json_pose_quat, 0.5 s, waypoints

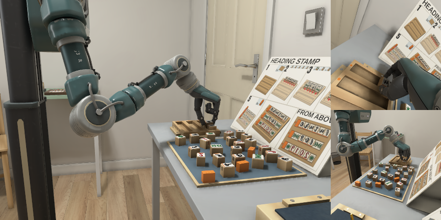R 512 -100 44, 9 2 -100, 100 -1 9, 10, tips 15 29 124, 15 64 125, 7 45 62, -10 43 55, -22 42 51. Base. Camera 196 -936 263, 19 96 -20, 98 -19 0
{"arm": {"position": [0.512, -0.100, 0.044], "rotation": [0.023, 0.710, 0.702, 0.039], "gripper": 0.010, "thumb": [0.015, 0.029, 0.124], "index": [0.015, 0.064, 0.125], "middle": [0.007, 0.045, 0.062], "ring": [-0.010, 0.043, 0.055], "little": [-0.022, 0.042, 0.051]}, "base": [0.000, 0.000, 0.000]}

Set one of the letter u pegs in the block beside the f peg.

{"arm": {"position": [0.515, -0.105, 0.038], "rotation": [-0.013, 0.711, 0.703, 0.004], "gripper": 0.000, "thumb": [0.017, 0.049, 0.117], "index": [0.018, 0.044, 0.118], "middle": [0.007, 0.044, 0.063], "ring": [-0.010, 0.042, 0.056]}, "base": [0.000, -0.001, -0.001]}
